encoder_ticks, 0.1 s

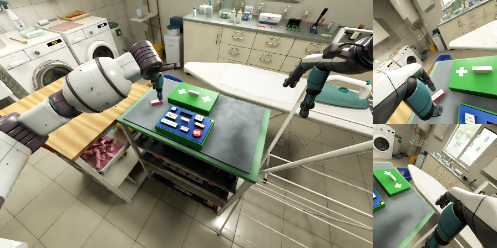R joints 73 61 -30 131 -121 97 -130, 606 -282 277, 0 0 -100, 100 0 0, 119, tips 21 -14 152, 30 130 154, 6 130 155. L joints 77 45 -53 112 34 -96 71, 745 222 127, 0 -1 -100, -92 -38 1, 24, tips 22 -27 153, 22 -89 155, 9 -54 92. Torso joints 477. Camera 193 11 575, 64 9 -77, 14 -99 0
2875,2745,1701,3543,666,3154,571,119,21,-14,152,30,130,154,6,130,155,2925,2565,1447,3325,2436,952,2853,24,22,-27,153,22,-89,155,9,-54,92,477

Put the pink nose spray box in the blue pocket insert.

2873,2746,1702,3544,667,3152,571,119,21,-14,152,30,130,154,6,130,155,2915,2551,1428,3251,2391,963,2894,25,22,-27,153,22,-89,155,9,-54,92,478
